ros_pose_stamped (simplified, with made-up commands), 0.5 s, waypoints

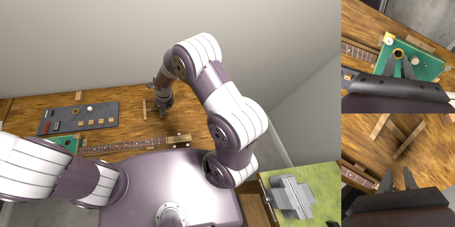R 396 -30 108, 0 0 -100, 80 -60 0, 31. L 196 481 94, 0 -1 -100, -26 97 -1, 20. Base. Camera 6 -6 786, 47 -7 -88, -14 -99 0
right_pose: {position: {x: 0.3957, y: -0.0302, z: 0.1080}, orientation: {x: 0.895, y: 0.445, z: -0.002, w: 0.001}}
right_gripper: {position: 0.0310}
left_pose: {position: {x: 0.1960, y: 0.4808, z: 0.0942}, orientation: {x: 0.131, y: -0.991, z: 0.003, w: 0.002}}
left_gripper: {position: 0.0204}
base: {forward: 0.0000, left: 0.0000, turn_left: 0.000}

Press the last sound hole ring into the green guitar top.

right_pose: {position: {x: 0.3954, y: -0.0303, z: 0.1080}, orientation: {x: 0.895, y: 0.445, z: -0.002, w: 0.001}}
left_pose: {position: {x: 0.1958, y: 0.4812, z: 0.1080}, orientation: {x: 0.131, y: -0.991, z: 0.004, w: 0.003}}
base: {forward: 0.0001, left: -0.0002, turn_left: 0.000}
